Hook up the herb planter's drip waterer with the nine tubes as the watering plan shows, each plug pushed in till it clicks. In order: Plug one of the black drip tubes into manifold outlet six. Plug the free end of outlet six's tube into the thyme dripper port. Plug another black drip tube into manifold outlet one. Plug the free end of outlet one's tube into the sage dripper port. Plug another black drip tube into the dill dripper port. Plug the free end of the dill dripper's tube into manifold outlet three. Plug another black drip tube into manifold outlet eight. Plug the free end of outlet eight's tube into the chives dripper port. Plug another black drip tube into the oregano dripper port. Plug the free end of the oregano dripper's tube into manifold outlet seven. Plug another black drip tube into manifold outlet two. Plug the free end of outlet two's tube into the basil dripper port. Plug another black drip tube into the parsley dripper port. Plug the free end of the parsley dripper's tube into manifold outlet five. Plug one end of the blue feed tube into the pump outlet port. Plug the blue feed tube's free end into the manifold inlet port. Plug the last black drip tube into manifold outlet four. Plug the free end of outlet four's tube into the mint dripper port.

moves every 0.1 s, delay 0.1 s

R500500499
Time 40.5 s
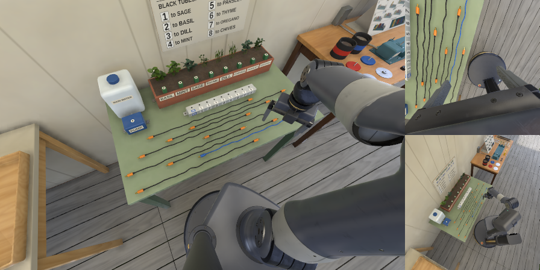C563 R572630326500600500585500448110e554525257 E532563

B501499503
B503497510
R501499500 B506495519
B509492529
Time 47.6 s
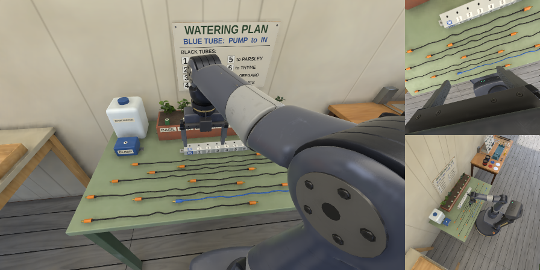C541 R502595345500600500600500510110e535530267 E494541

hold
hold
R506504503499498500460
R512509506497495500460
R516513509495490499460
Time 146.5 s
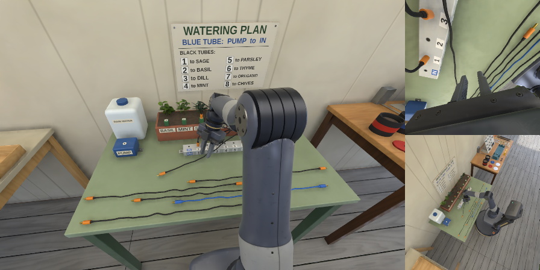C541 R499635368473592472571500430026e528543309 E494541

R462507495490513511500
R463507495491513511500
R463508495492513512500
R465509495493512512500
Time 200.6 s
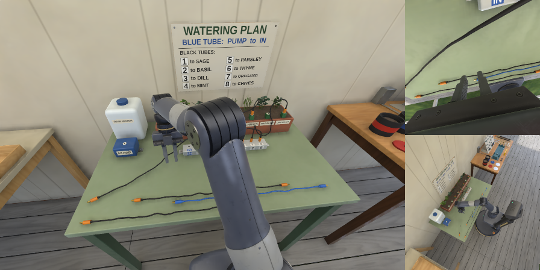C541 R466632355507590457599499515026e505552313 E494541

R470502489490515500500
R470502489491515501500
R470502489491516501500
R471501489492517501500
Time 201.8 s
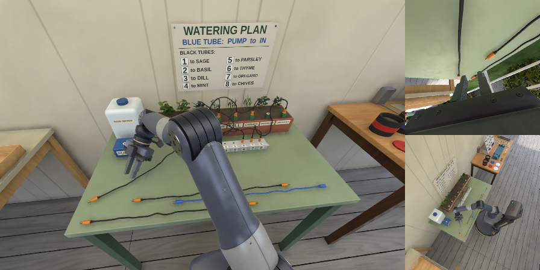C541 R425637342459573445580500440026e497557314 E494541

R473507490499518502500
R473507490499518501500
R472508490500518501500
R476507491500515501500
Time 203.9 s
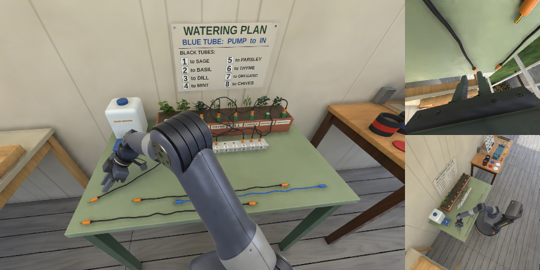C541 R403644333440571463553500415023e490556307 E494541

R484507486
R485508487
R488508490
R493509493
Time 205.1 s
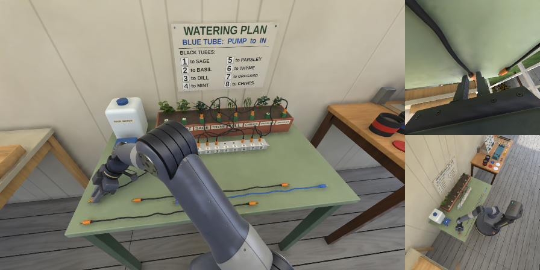C541 R396652327441571462554500416013e484561306 E494541

hold
hold
hold
R503491501
R506483504500500499500
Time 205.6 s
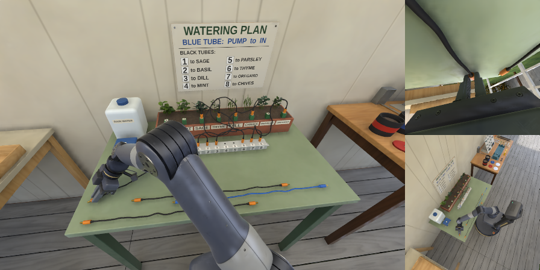C541 R396651327441571462554501416012e485560306 E494541

R508474507503497496500
R509467509505494492500
R512461513508492489500
R516461516509491488500
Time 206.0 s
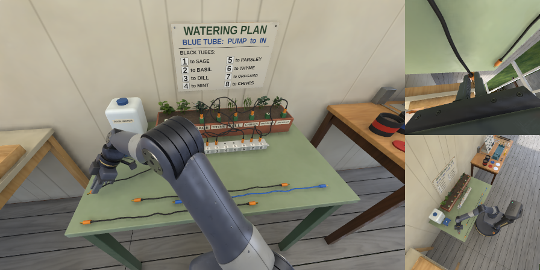C541 R400637331451579464560501420012e488556304 E494541

R519463519510491488500
R522467522510491488500
R525473525511491488500
R527479527511491489500
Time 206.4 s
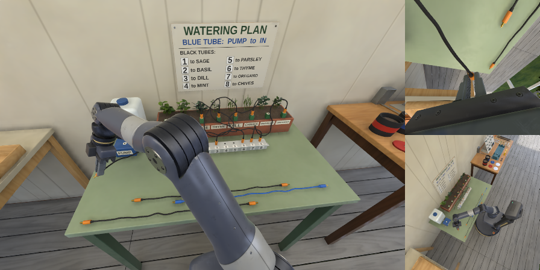C541 R409623341471592472571501429012e490555303 E494541

R528483528511490489500
R529486529512490489500
R529488528513491490500
R530488529513491490500
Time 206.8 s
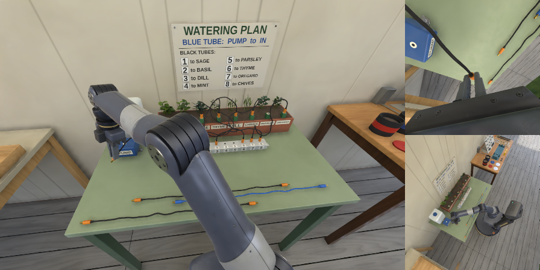C541 R421616354489599487580501440012e490555305 E494541

R530488528513490491500
R529488528513490491500
R529488527514491492500
R529488527514491492500
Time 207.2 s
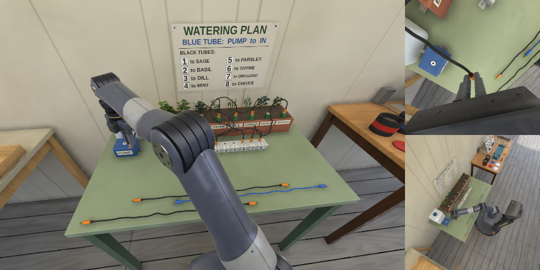C541 R434611367503600506588500452012e493553305 E494541

R529488527514491493500
R529489527515491493500
R529490528515491494500
R527491528515491495500
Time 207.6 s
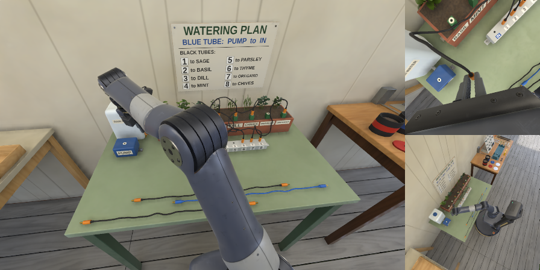C541 R446607379511595529594500465012e499548302 E494541

R524494531515491495500
R520498533516491495500
R515503537516491496500
R509507536515491497500
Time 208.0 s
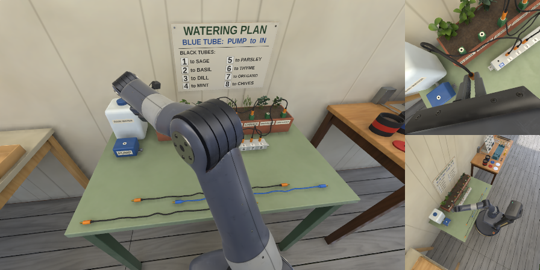C541 R455606394512585551598499478012e503546301 E494541

R504511536515491498500
R501512534515492498500
R500511529511494499500
R500509524506496500500
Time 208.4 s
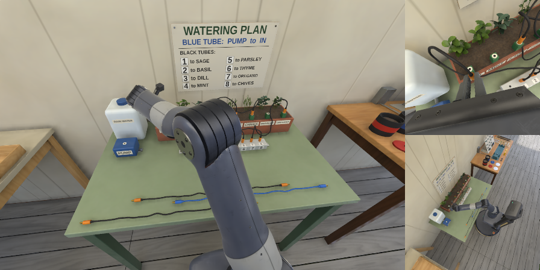C541 R455611409508573568599499490012e503548305 E494541

R501507519
R500504513
R500502507
R501501504
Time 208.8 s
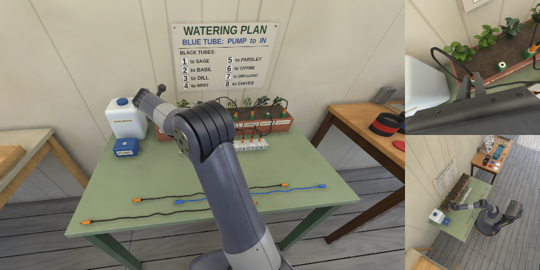C541 R455614416506571570600499492012e501551309 E494541

hold
hold
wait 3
R500502499501500500500
R499505499502500500500
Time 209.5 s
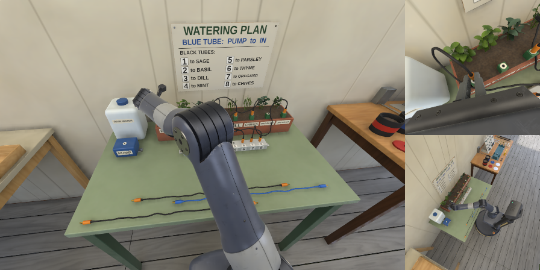C541 R455614416506571570600499491012e501552310 E494541

R499506499
R500506499501500499500
R501506499
R501505499
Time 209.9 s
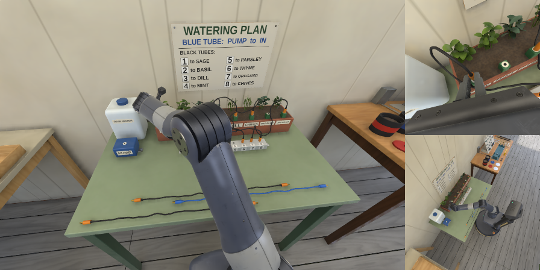C541 R454617416507570571600498492012e500552310 E494541

hold
hold
hold
R501505499
R501508499
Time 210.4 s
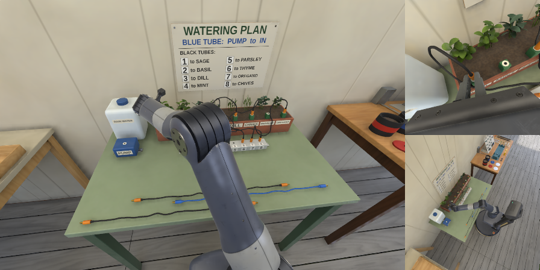C541 R454618416507569572600499491012e500553310 E494541

R501511499
R502512499
R502512499
hold
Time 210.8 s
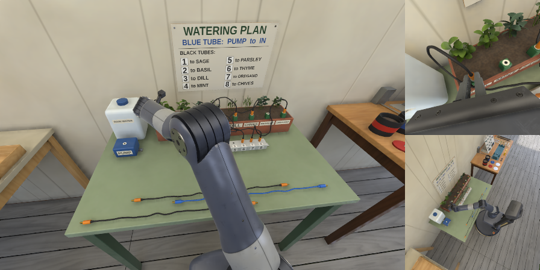C541 R454620416507568573600499492012e500553311 E494541

R501505499
R501502499
hold
R502501499
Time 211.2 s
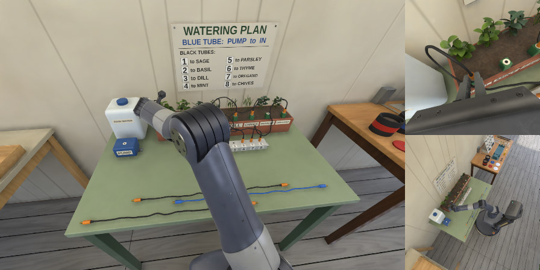C541 R454620416507569572600499492012e500553310 E494541

hold
hold
R501500499
R501500499499500500513
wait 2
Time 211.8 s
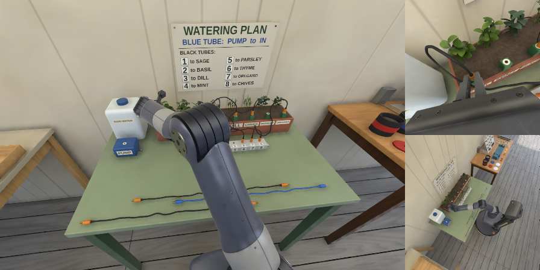C541 R454620416507570571600498492018e500553311 E494541

hold
R501497498
R501493493
R500488488
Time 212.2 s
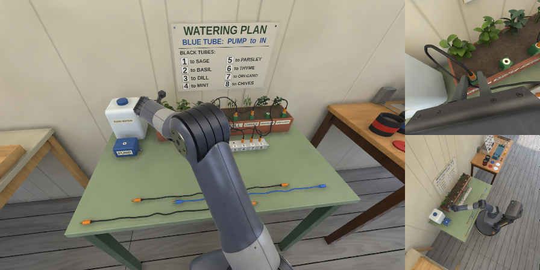C541 R454620416507570571600498492025e500552310 E494541

R499480481
R499475474
R499471468497497500500
R499471464493493500500
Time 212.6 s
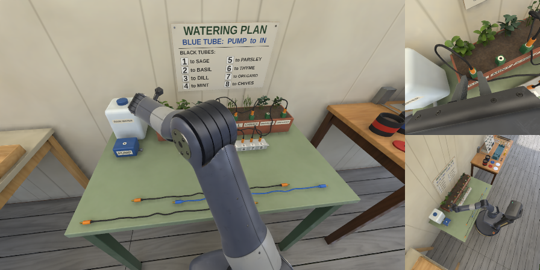C541 R454611406507570571600498492025e504545301 E494541

R501475461490490501500
R502480460489488500500
R503487458488486499500
R505494457487486499500
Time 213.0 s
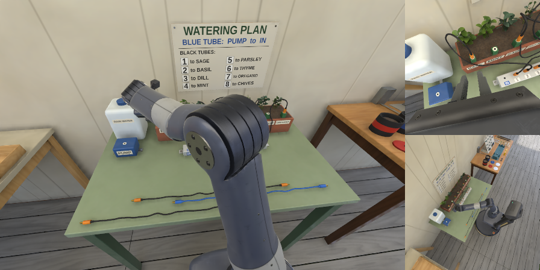C541 R454601389496580560600498509025e512538290 E494541

R510500458487486498500
R516505460487486497500
R525509466487486497500
R532511472487486496500
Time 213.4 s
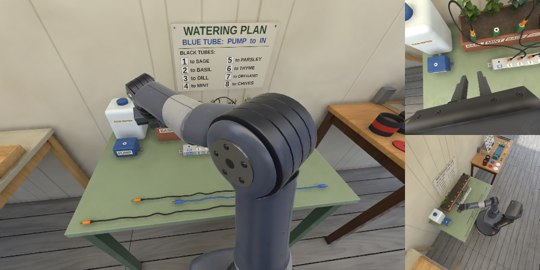C541 R459601372488590543595498530025e521534282 E494541

R537513479488486496500
R540514484488487495500
R542514488488487494500
R541514490489487493500
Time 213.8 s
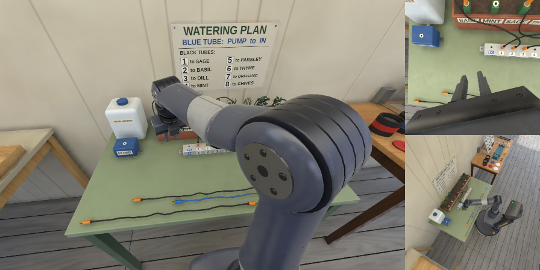C541 R475607363488597523587499549025e527532280 E494541

R541514490490486493500
R541514490490486493500
R542514490490486491500
R541514491491487491500
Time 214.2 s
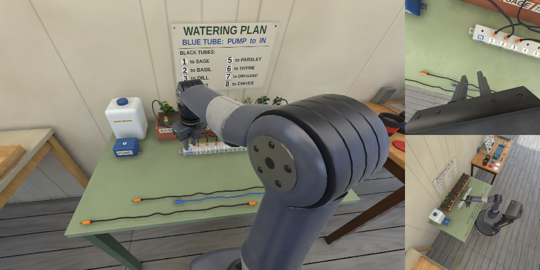C541 R493614359495600506574500567025e529532281 E494541

R541514491491487491500
R540513491492487490500
R540513491493486489500
R541514491493486489500
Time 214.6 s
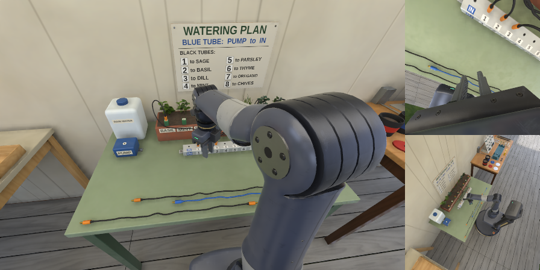C541 R511620355510599494559499581025e530533283 E494541

R540514491493487489500
R540513491494487489500
R540513491495486489500
R540514490496486488500
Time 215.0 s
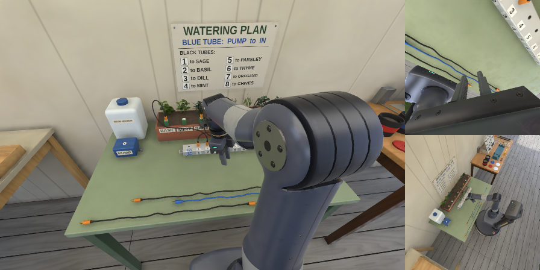C541 R529626351528595488540500591025e531533285 E494541

R539514491497487488500
R540514491497486487500
R540513491497486487500
R540513491498486487500
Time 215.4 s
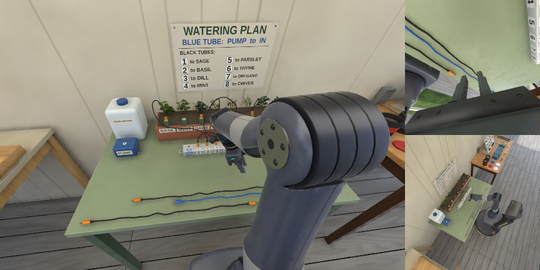C541 R546633347547588491520500598025e532533285 E494541

R538514491499487488500
R539514491500487488500
R536513492500488488500
R530511493501489490500
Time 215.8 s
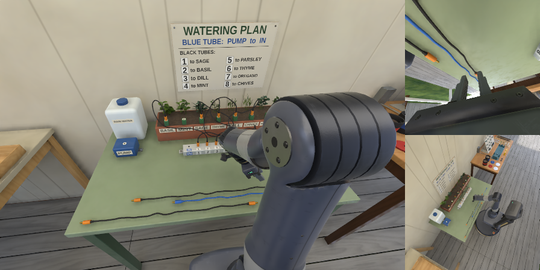C541 R563639344563578500500500600025e534533285 E494541

R525509494501491493500
R519507495501495495500
R513505496
R509503498500499499500
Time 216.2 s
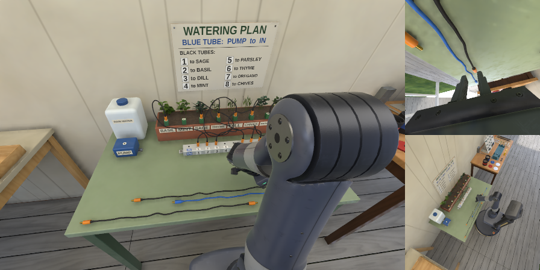C541 R573643341570571508489500599025e535533286 E494541

R504501499
R501500499
hold
hold
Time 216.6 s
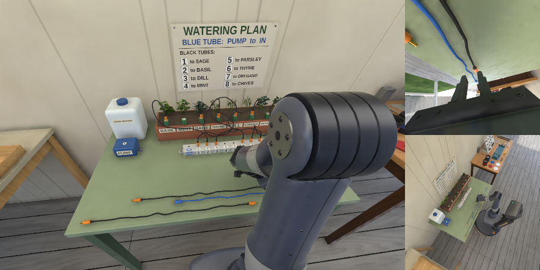C541 R575643341570571508489500599025e535533286 E494541

hold
hold
hold
R500500501
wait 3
R506503501500500500497
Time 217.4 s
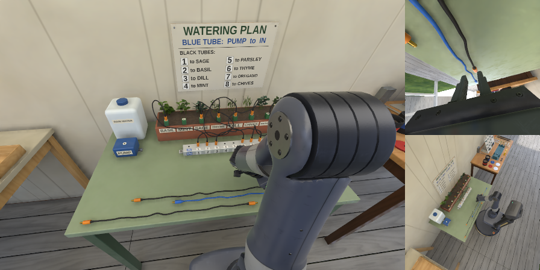C541 R575643341570571508489500599025e535533287 E494541

R513505503
R517507505
R519508505
R518509504
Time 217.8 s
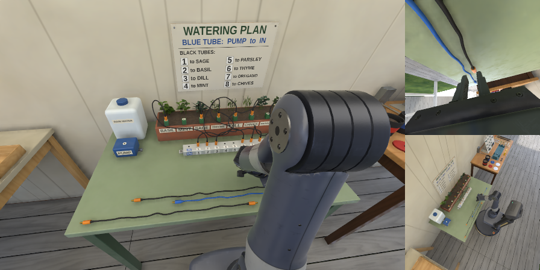C541 R580646343570571508489500599022e538535291 E494541

R515509503
R509509503
R504509501500499500500
R501507500
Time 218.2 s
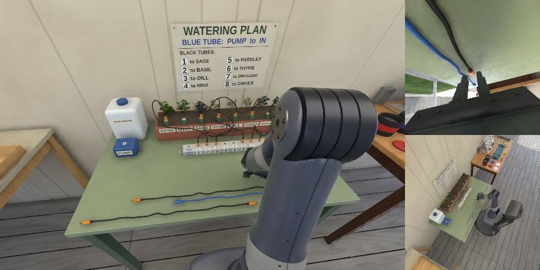C541 R586650344570571508489500599022e540537296 E494541

R501505500
hold
hold
R500500499500500500478
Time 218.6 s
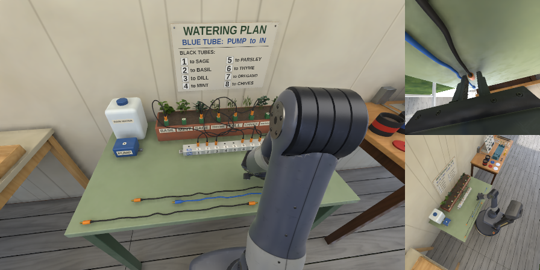C541 R586652344570571508488500599022e540537297 E494541

hold
hold
hold
hold
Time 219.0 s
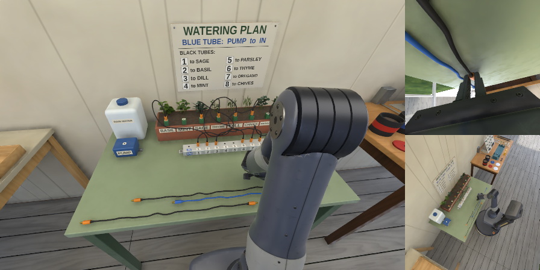C541 R586652344570571508488500599012e540537297 E494541

hold
R500492502
R500483504500501501500
R501475507500505506500
R501470509500510510500
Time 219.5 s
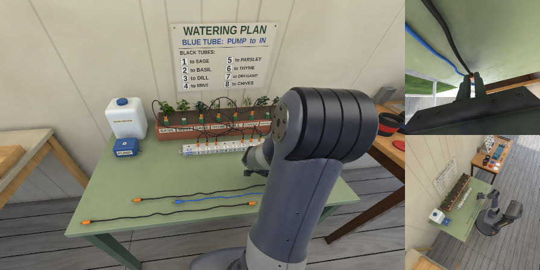C541 R586646346568573506491500600012e540535292 E494541

R501468512500512513500
R501469514500512514500
R502470517501512515500
R502473519501512514500
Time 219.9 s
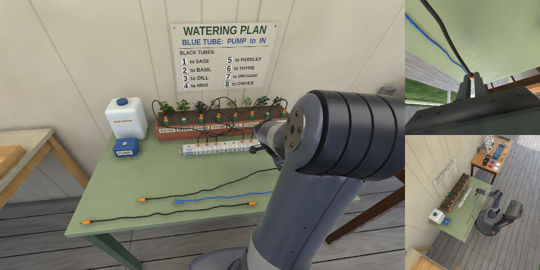C541 R586632352551586495510499599012e542534287 E494541

R502475521502512514500
R503476524503513514500
R504479526504513513500
R504482527504512513500
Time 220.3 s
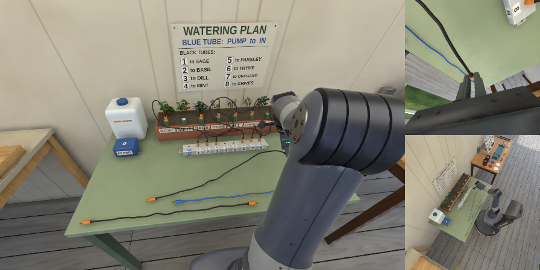C541 R588621363530595491529500596012e546536292 E494541

R504484528505512513500
R504487529505512513500
R504488530506512513500
R505488529507513513500
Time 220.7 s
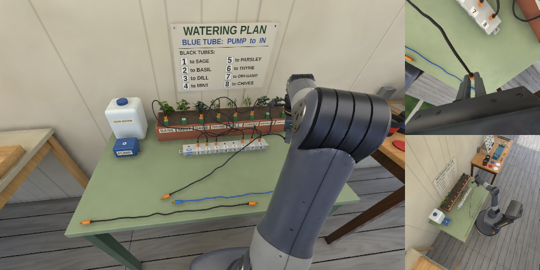C541 R589615376509599495546500589012e552541302 E494541

R505488528508513512500
R504488528508512511500
R504488528508512511500
R504489528509512511500
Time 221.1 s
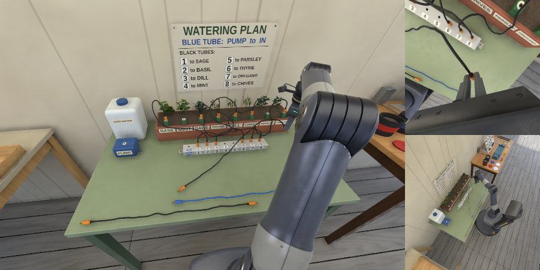C541 R591610388491599506562500578012e559546309 E494541

R504491528510513511500
R503492528511513510500
R502493528511512509500
R501496528511512509500
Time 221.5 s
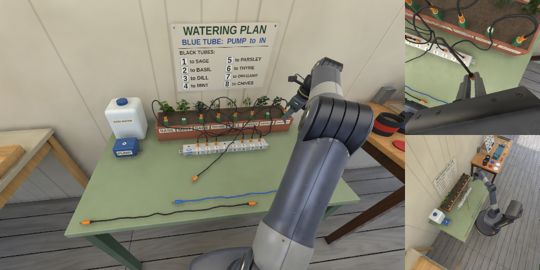C541 R592606401479595524576500565012e564550313 E494541

R500499529512513509500
R499501527512512508500
R498503526512512507500
R497506525513513507500
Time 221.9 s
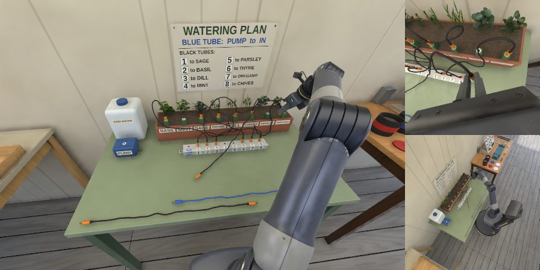C541 R592607414474586544587501550012e565552314 E494541

R496509525514513506500
R495509523513512505500
R494509523510510504500
R495509523507507503500
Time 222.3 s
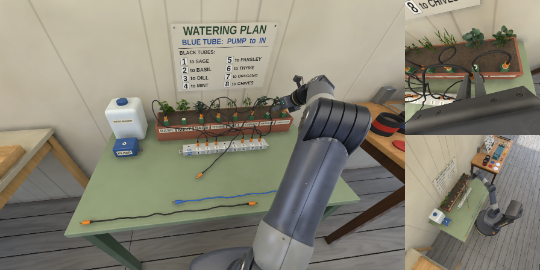C541 R590611425477574563594501533012e564552315 E494541

R496508519504503501500
R497505513502501500500
R497502508
R498501504
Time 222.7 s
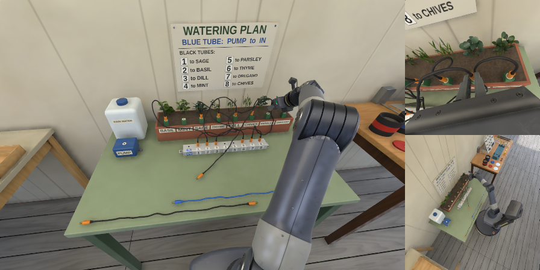C541 R589614432478571567595501531012e564555318 E494541

hold
hold
hold
hold
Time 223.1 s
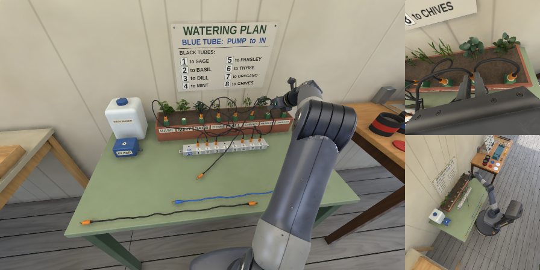C541 R588614432478571567595501531012e564555319 E494541

hold
hold
hold
R499499499
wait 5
R500501499501500500500
R501504498
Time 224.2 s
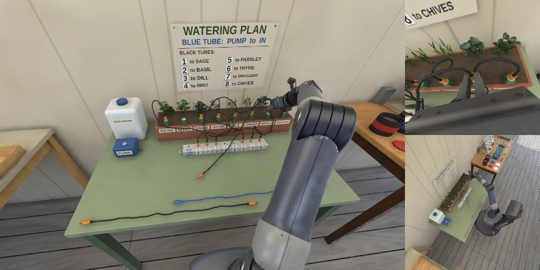C541 R588614432478571567595500531012e564555319 E494541

R501506498502500500500
R500506499
R500505499
R500505499
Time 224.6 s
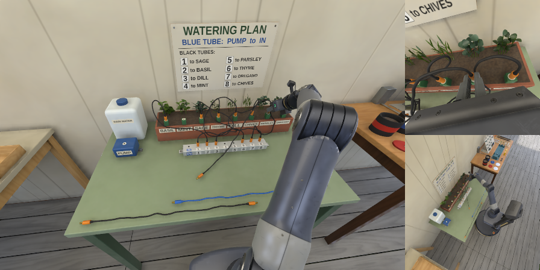C541 R589617432478570568595500531012e564555318 E494541

hold
hold
hold
R500505499
R500508499
